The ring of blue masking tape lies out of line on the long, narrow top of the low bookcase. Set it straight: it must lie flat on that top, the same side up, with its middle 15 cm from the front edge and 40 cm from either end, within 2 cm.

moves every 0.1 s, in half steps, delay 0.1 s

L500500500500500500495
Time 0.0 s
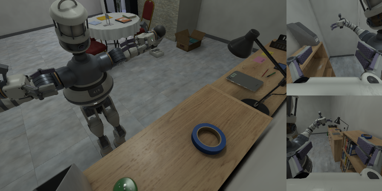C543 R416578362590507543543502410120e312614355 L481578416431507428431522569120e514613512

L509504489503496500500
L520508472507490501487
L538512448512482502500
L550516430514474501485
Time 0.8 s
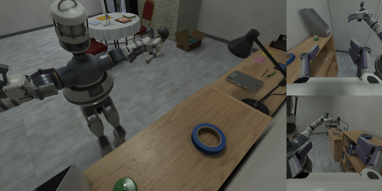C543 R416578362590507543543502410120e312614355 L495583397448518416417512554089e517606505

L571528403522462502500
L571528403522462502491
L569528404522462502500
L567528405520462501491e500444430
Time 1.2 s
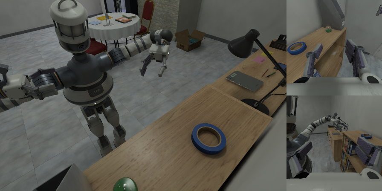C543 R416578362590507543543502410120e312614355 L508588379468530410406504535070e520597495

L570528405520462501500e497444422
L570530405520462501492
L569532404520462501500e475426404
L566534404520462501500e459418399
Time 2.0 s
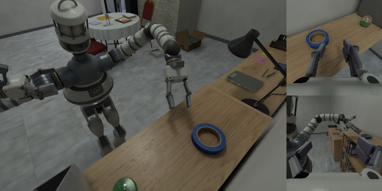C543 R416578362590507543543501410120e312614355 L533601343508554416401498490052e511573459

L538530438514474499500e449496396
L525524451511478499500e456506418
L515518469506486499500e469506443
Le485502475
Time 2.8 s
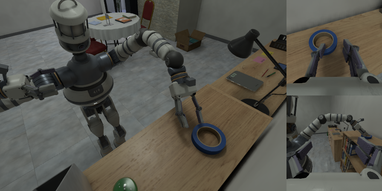C543 R416578362590507543543502410120e312614355 L540607330521561424404500473052e500573436

L498500499
L501512486
L506524471e492522462
L510534459
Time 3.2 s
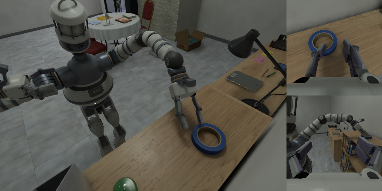C543 R416578362590507543543501410120e312614355 L540608329521561424404500473052e500573435

L510532456
L509528464
L507522472
L505514481
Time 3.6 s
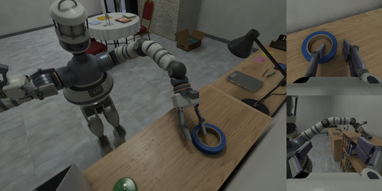C543 R416578362590507543543502410120e312614355 L542614321521562424404500473052e498581426

L503508490
L501502496
L501502498501498498500
L500500500
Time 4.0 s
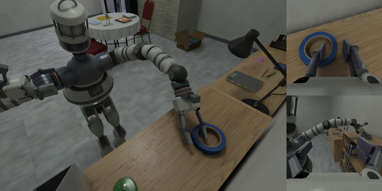C543 R416578362590507543543501410120e312614355 L543615320521562424404500473052e498585422

L500500500500500500460
L500500500500500500460
L500500500500500500460
L500500500
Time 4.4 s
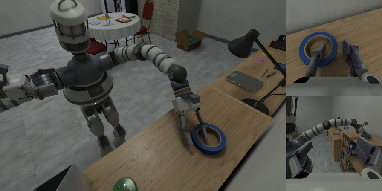C543 R416578362590507543543502410120e312614355 L543615320522562424404500472052e498585422

hold
L502500501500500500472
hold
hold
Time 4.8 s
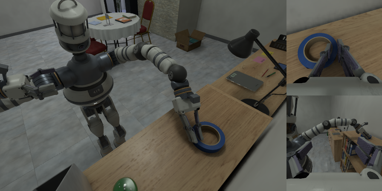C543 R416578362590507543543502410120e312614355 L543615320522562424404500472016e498585422

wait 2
L493484496500502500500
L479468493500504500500
L454454483500508500500
L431458474500512500500
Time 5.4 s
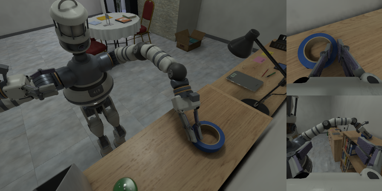C543 R416578362590507543543502410120e312614355 L541612319521562424403500474016e497584422

L411474466500516500500
L405490464500516500500
L412506469500516500500
L425516475500514500500
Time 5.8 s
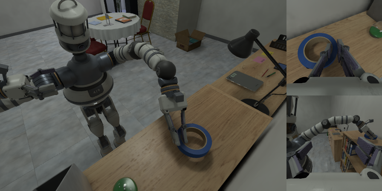C543 R416578362590507543543502410120e312614355 L524608313513562423401500483016e491581419

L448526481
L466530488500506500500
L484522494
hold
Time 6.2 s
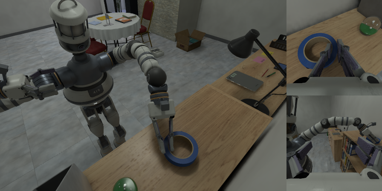C543 R416578362590507543543502410120e312614355 L515612309509562422401500489016e488580418

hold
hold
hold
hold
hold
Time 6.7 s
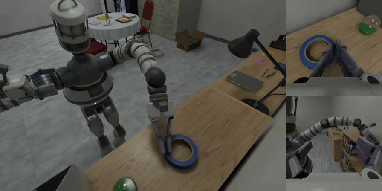C543 R416578362590507543543502410120e312614355 L514613309509562422401500489008e488580418

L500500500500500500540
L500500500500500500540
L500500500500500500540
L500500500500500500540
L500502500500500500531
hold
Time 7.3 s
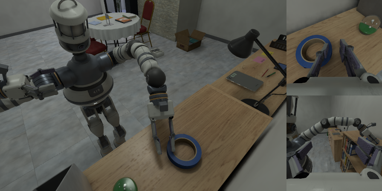C543 R416578362590507543543502410120e312614355 L514612309509562422401500489046e488579419

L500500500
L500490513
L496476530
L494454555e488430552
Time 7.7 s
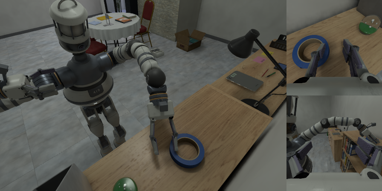C543 R416578362590507543543502410120e312614355 L514612310509562422401500489052e489579419

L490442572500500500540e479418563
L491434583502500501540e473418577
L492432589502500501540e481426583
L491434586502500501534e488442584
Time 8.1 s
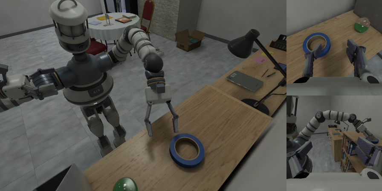C543 R416578362590507543543501410120e312614355 L513603322509561421401501489086e486565431

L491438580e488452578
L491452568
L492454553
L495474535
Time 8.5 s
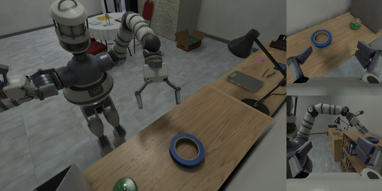C543 R416578362590507543543502410120e312614355 L511591337509561421401500489120e483555446

hold
hold
hold
hold
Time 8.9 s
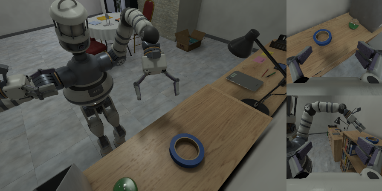C543 R416578362590507543543502410120e312614355 L511588341509562422401500489120e482553450

L508512484503500500482
L518528466503498500460
L529550443504498501460
L533558431504498501460
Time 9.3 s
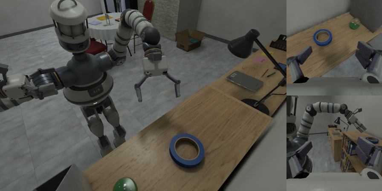C543 R416578362590507543543501410120e312614355 L512590339509563423401500489120e483554446

L533562429507498501500
L526558433506496499460
L519546446503496500460
L510536459500498500473
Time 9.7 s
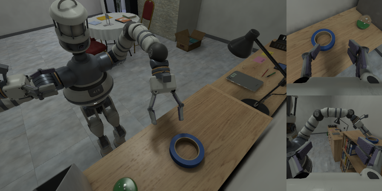C543 R416578362590507543543502410120e312614355 L518601326509567426401500487079e486565431

L506522477500498500500
L503510490
hold
hold
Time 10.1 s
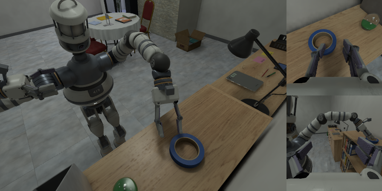C543 R416578362590507543543502410120e312614355 L519606321510567427401500486052e486570425

hold
hold
hold
hold
L503514484
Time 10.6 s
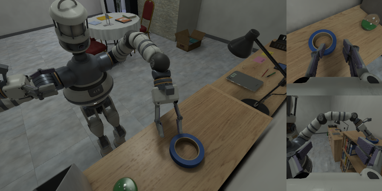C543 R416578362590507543543502410120e312614355 L519606321510567426401500486052e486570425

L507528469
L506540458
L507538457
L505530463
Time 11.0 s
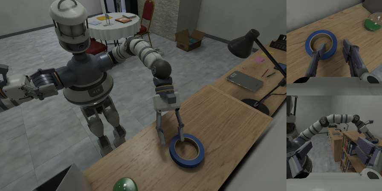C543 R416578362590507543543502410120e312614355 L520611315510567427401500486052e487576420

L504524473
L504516483
L502510488
hold
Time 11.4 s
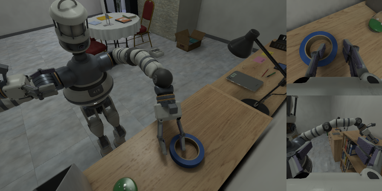C543 R416578362590507543543502410120e312614355 L521615310510567426401500486052e487587413

hold
hold
L500500500500500500460
L500500500500500500460
L500500500500500500460
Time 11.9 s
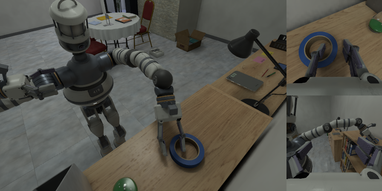C543 R416578362590507543543502410120e312614355 L521615310510567426401500486049e487588412

L500500500500500500460
hold
hold
hold
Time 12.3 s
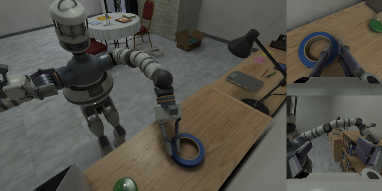C543 R416578362590507543543502410120e312614355 L521615310510567426401500486016e487588412

hold
hold
L493498499
L484498500
L474498500
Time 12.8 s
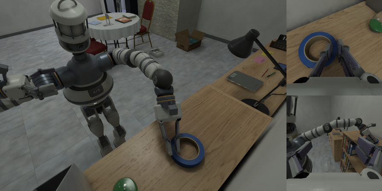C543 R416578362590507543543502410120e312614355 L521615310510567426401500486016e486588412

L472498500
L474500500
L482502500
hold
